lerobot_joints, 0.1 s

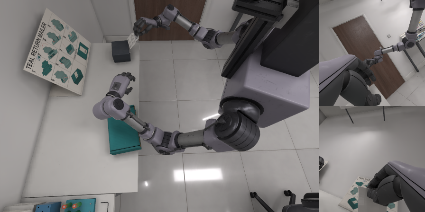R joints 25 32 80 121 -62 -58, 610 -251 964, 32 83 -45, 45 28 85, 0, tips 15 48 122, 21 56 126, 5 59 125, -12 58 120, -31 59 109. L joints 27 9 109 84 -97 -39, 492 83 974, -3 -58 -81, -12 81 -58, 30, tips 15 -25 125, 22 -69 125, 5 -69 125, -13 -70 121, -33 -70 109. Torso joints 382. Base. Camera 221 433 1667, 13 -39 -91, -93 -38 3
{"right_j1.pos": 25.5, "right_j2.pos": 31.8, "right_j3.pos": 80.2, "right_j4.pos": 120.6, "right_j5.pos": -61.5, "right_j6.pos": -58.2, "right_grip.pos": 0, "right_thumb_x.pos": 15.2, "right_thumb_y.pos": 48.3, "right_thumb_z.pos": 122.3, "right_index_x.pos": 21.2, "right_index_y.pos": 56.1, "right_index_z.pos": 126.0, "right_middle_x.pos": 5.0, "right_middle_y.pos": 58.8, "right_middle_z.pos": 125.2, "right_ring_x.pos": -11.8, "right_ring_y.pos": 58.3, "right_ring_z.pos": 120.3, "right_little_x.pos": -30.5, "right_little_y.pos": 58.7, "right_little_z.pos": 108.7, "left_j1.pos": 26.5, "left_j2.pos": 9.4, "left_j3.pos": 109.3, "left_j4.pos": 84.5, "left_j5.pos": -97.5, "left_j6.pos": -39.2, "left_grip.pos": 31, "left_thumb_x.pos": 15.4, "left_thumb_y.pos": -24.6, "left_thumb_z.pos": 124.8, "left_index_x.pos": 22.5, "left_index_y.pos": -69.2, "left_index_z.pos": 125.1, "left_middle_x.pos": 5.0, "left_middle_y.pos": -69.1, "left_middle_z.pos": 125.4, "left_ring_x.pos": -12.8, "left_ring_y.pos": -70.1, "left_ring_z.pos": 121.3, "left_little_x.pos": -32.9, "left_little_y.pos": -70.1, "left_little_z.pos": 109.4, "t1.pos": 381.6, "forward.pos": 0.0, "left.pos": 0.0, "turn_left.pos": 0.0}

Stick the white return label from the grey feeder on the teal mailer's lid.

{"right_j1.pos": 25.5, "right_j2.pos": 33.8, "right_j3.pos": 84.9, "right_j4.pos": 120.5, "right_j5.pos": -59.4, "right_j6.pos": -53.5, "right_grip.pos": 0, "right_thumb_x.pos": 19.5, "right_thumb_y.pos": 69.0, "right_thumb_z.pos": 112.2, "right_index_x.pos": 19.2, "right_index_y.pos": 34.0, "right_index_z.pos": 115.0, "right_middle_x.pos": 5.0, "right_middle_y.pos": 48.3, "right_middle_z.pos": 120.1, "right_ring_x.pos": -11.8, "right_ring_y.pos": 57.3, "right_ring_z.pos": 120.3, "right_little_x.pos": -31.5, "right_little_y.pos": 58.6, "right_little_z.pos": 108.7, "left_j1.pos": 26.5, "left_j2.pos": 9.4, "left_j3.pos": 109.3, "left_j4.pos": 84.5, "left_j5.pos": -97.5, "left_j6.pos": -39.2, "left_grip.pos": 31, "left_thumb_x.pos": 15.2, "left_thumb_y.pos": -25.4, "left_thumb_z.pos": 124.2, "left_index_x.pos": 22.5, "left_index_y.pos": -69.2, "left_index_z.pos": 125.5, "left_middle_x.pos": 5.0, "left_middle_y.pos": -69.3, "left_middle_z.pos": 125.8, "left_ring_x.pos": -13.1, "left_ring_y.pos": -70.1, "left_ring_z.pos": 121.3, "left_little_x.pos": -33.1, "left_little_y.pos": -70.0, "left_little_z.pos": 109.4, "t1.pos": 381.6, "forward.pos": 0.0, "left.pos": 0.0, "turn_left.pos": 0.0}
